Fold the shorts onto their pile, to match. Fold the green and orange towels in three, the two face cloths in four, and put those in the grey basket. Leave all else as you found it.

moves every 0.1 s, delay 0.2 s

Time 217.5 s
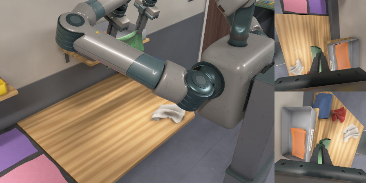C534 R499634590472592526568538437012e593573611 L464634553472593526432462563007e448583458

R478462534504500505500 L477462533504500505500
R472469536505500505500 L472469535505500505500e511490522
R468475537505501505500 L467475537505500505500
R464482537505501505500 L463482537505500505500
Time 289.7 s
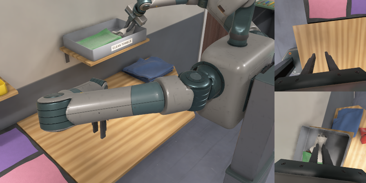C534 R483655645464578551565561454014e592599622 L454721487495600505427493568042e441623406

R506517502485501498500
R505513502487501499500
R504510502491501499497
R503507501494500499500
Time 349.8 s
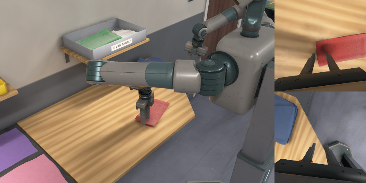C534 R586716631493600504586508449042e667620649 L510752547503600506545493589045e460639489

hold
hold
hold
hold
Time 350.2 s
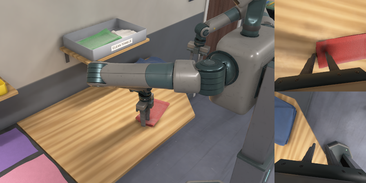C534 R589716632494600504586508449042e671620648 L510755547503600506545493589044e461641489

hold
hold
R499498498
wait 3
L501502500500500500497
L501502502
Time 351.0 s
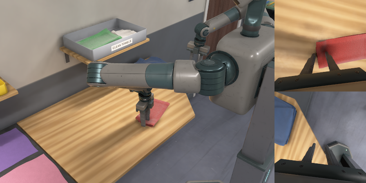C534 R589716632494600504585507449042e670620648 L510755547503600506545493589044e461641489

L501503502499500500497
L502502503
L502502503500500501497
L502502503
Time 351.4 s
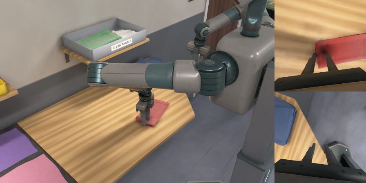C534 R589716632494600504585507449042e670620648 L510755548503600507545493589038e461642490

L502502503500500500497
L503502503
L503502503499500500497
L503502503
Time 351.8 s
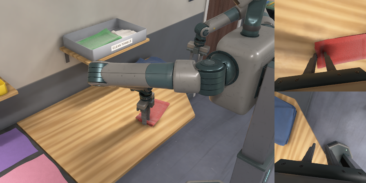C534 R589716632494600504586507449042e670620648 L511755549503600507545493589032e461642491

L502502502500500500497
hold
L501503499500500500497
L501503499
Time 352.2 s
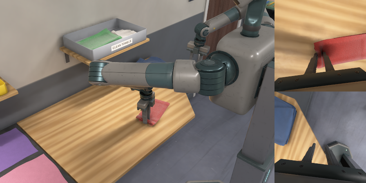C534 R589716632494600504586507449042e670620648 L511755551503600506546493589025e462642493

L500503498499499500497
hold
L500503497499500500497
hold
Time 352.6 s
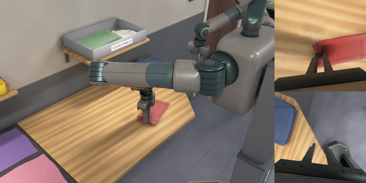C534 R589716632494600504585507449042e670620648 L512755551503600507546493589020e462642493

L500503497500500500497
hold
L500503497499499500497
hold
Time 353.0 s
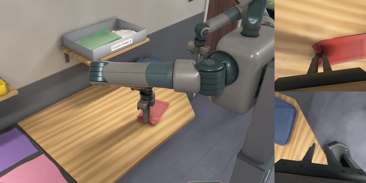C534 R589716632494600504585507449042e670620648 L512755551503600507546492589015e462642493

hold
L500503497499500501497
hold
hold
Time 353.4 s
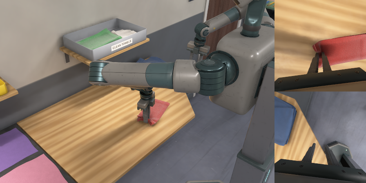C534 R589716632494600504586507449042e670620648 L512755551503600507545492589014e462642493

hold
L500497497498500500500
L501489498497500501500
L502479502495500502500
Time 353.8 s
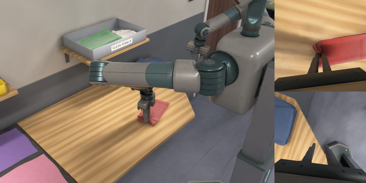C534 R589716632494600504586507449042e670620648 L512755551503600507545493589013e462642493

L505470507494500503500
L507466513493500503497
L510467517492500503500
L511470521493500503500
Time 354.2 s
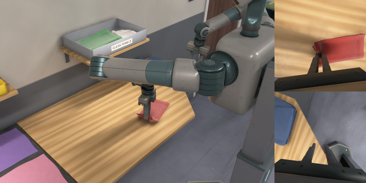C534 R588716632494600504586507449042e670620648 L513748553500600501545499589013e463638497

L512474524493500503500
L513478526493500504500
L514482528493500504500e525489544
L516486530493500504500e528492545
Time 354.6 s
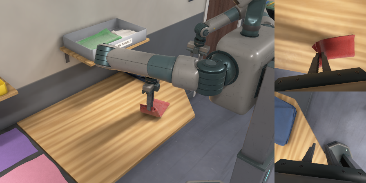C534 R589716632494600504585507449042e670620648 L516738560496600493545508589012e468631508

L516491531493500503500e530497544
L517496532493500503500
L516500533494500503500
L516504533494500503500
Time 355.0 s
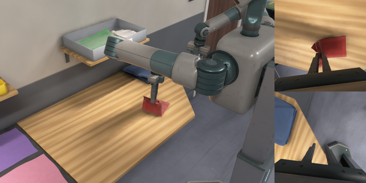C534 R589716632494600504585507449042e670619648 L522734571492598484545518588012e477627522

L516508531494500503500
L515515528493500504500
L513519526493500504500
L511526522493500504500
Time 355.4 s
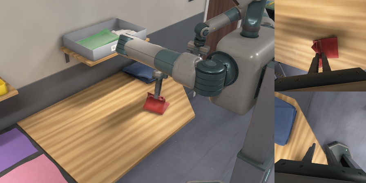C534 R589716632494600504586507449042e671620648 L528736582488597477544526586012e489631535

L509528518493500504500e542530526
L507527512494500503500
L504523507495500503500
L502518503e518526506
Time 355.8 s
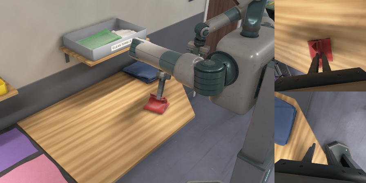C534 R589716632494600504586507449042e670620648 L532744590484593468542536583012e502640545

L501512500498500502500e512523502
L500506499
hold
hold
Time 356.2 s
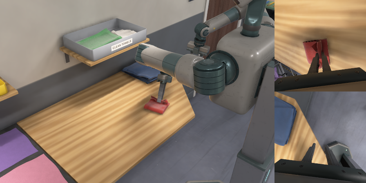C534 R589716632494600504586507449042e670620648 L533750591482591464541541582012e510648548

L500500499
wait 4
L499499498
hold
hold
L500499499500500500512
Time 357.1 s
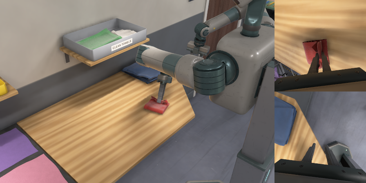C534 R589716632494600504585507449042e670620648 L533751591481591463541541581012e511650548

L501499500501500500520
L502498502502500499500
L502497503504500498500
L503495505506500497500
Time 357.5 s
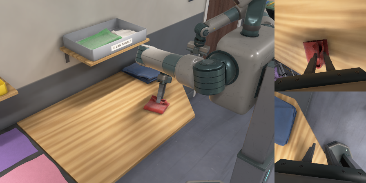C534 R589716632494600504586507449042e670620648 L532751591481591463541541581032e511650548

L503495506507500497500
L505494509509500496500
L506493511510500496503
L507489512512500495500
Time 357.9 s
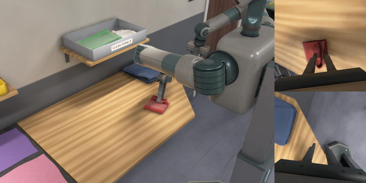C534 R589716632494600504586507449042e670620648 L533750593484594469542535584032e508648547

L506484511513500494497
L503478505514500493500
L500474500514500493500
L499480496510500495500
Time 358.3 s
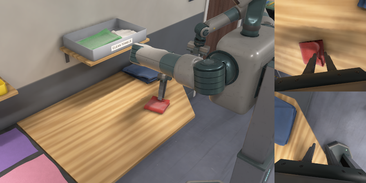C534 R589716632494600504586507449042e670620648 L535747597490598481544522587032e502645544

hold
L501496498
hold
L501499499
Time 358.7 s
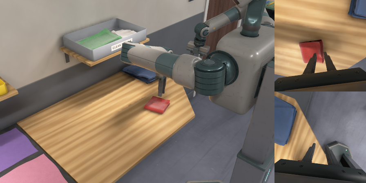C534 R588716632494600504586507449042e670620648 L535740597496600494545507589032e492641537

hold
L498499495501500499505e497497498
L495499489503500499500
L490499482505499498507
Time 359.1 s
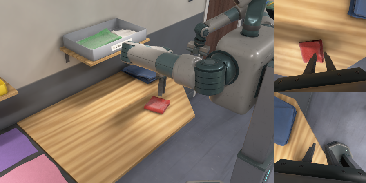C534 R589716632494600504585507449042e670620648 L536740598496600493545508589032e492641537

L486499473506499497500
L482500468508498496509
L481500464510498495500
L482503464510498495504
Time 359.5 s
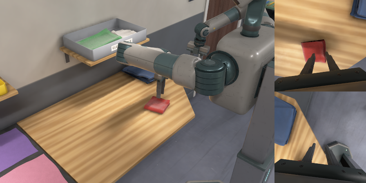C534 R589716632494600504586507449042e670620648 L533740593498600498545503589044e486639532

L484507466508498496500
L488516472505499498500
L492526481
L496531489
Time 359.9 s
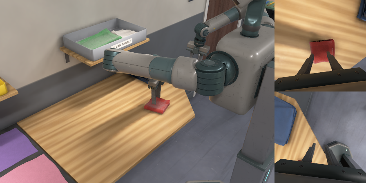C534 R588716632494600504586507449042e670620648 L526741582504600509542490590057e473640516

L498529495e503519498
L499522498e504513502
L500515498e504509503
L500510498e502506501
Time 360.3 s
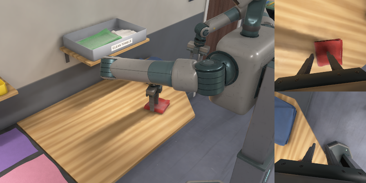C534 R589716632494600504585507449042e671620648 L524751577505599511542488590057e471646511

hold
L500504498
hold
hold
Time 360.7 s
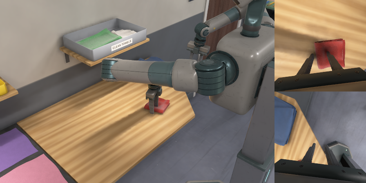C534 R589716632494600504586507449042e670620648 L524754577505599512542487590057e472648511

L501503499499500500497
L501503501
L502503502499500500497
L502503503499500500497
L503503504499500500497
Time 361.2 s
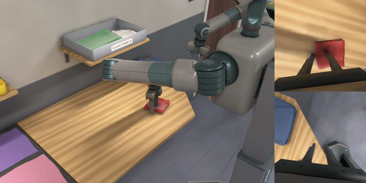C534 R589716632494600504586507449042e670620648 L524754577505599512542487590054e472648511

L503503504499500500497
L503503504499500501497
L503503504499500501497
L503503504499500501497
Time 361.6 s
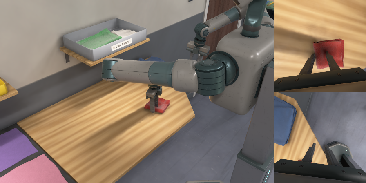C534 R589716632494600504586507449042e670620648 L524754579506599512542487590048e473649512

L503503503499500500497
L502503502499500500497
L501503501499500500497
L501503500500500500497
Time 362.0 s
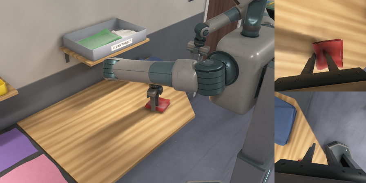C534 R589716632494600504586507449042e670620648 L525754581505599512542487590041e474649514

L501503499500500500497
L500504499500500500497
L500504498499500501497
L500504498499500501497
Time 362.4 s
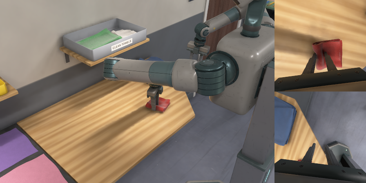C534 R589716632494600504585507449042e670620648 L526754581505599512542487590035e474649514

L500503497499500501497
L500504497499500500497
L500504497499500500497
L500504497499500500497
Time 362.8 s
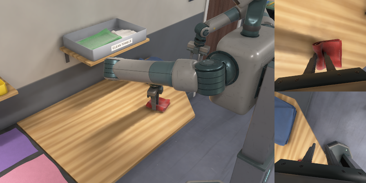C534 R589716632494600504585507449042e670620648 L526754582505599512542487590031e474649514

L499504496499500500497
L499504496498500501497
L499504496498500501497
L500504497498500501497
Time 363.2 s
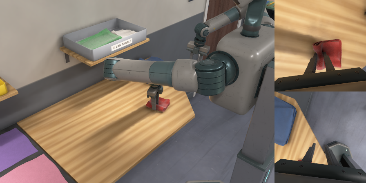C534 R589716632494600504586507449042e670620648 L526754582506599513542486590027e474649514

L500504497499500500497
L499504496499500500497
L499504496499500500497
L499504496499500501497
